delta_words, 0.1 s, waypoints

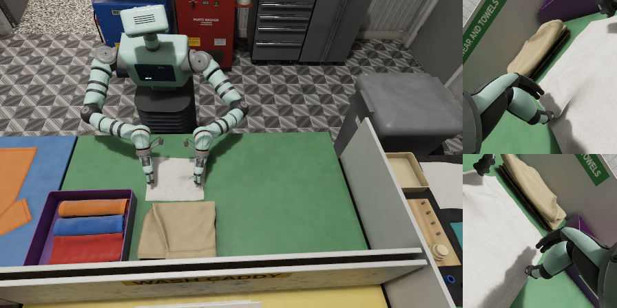R -308 1113 651, 1 100 -4, 18 -4 -98, 39, tips 12 14 104, 18 66 105, 3 66 105. L -97 1116 652, 0 100 -6, 7 6 100, 37, tips 12 -15 104, 18 -64 105, 3 -64 105. Base. Camera 1953, 4 81 58, 100 -5 0

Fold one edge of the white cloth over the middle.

R up 5 near 5 tipaway 0 open 3t500499500i500501500m500501500 L up 7 near 4 tipaway 1 open 4t500502500i500498500m500498500 B500501500
